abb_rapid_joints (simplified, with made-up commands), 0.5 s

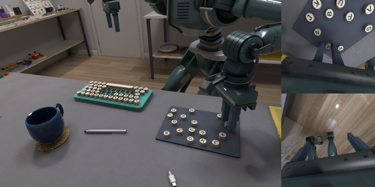R joints 108 46 -88 116 -72 98 -109, 382 -166 186, 0 0 -100, 0 -100 0, 110. L joints 115 106 -118 112 82 -89 -9, 293 511 25, 0 0 -100, -29 -96 0, 23. Torso joints 251. Base. Camera 647 794 385, -30 -80 -52, -91 41 -10
T_ROB_R: MoveAbsJ [107.7,46.4,-87.8,115.8,-72.3,98.0,-109.1], v10, fine, tool0;
T_ROB_R: g_MoveTo 110.0;
T_ROB_L: MoveAbsJ [115.0,105.8,-117.7,112.0,82.4,-89.2,-8.8], v10, fine, tool0;
T_ROB_L: g_MoveTo 23.0;
Set_torso [251.0];
Set_base [0.0,0.0,0.0];

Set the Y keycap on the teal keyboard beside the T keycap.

T_ROB_L: MoveAbsJ [115.0,105.7,-117.7,111.6,82.9,-89.2,-9.2], v10, fine, tool0;
T_ROB_L: g_MoveTo 0.0;
Set_base [-0.1,0.1,0.0];
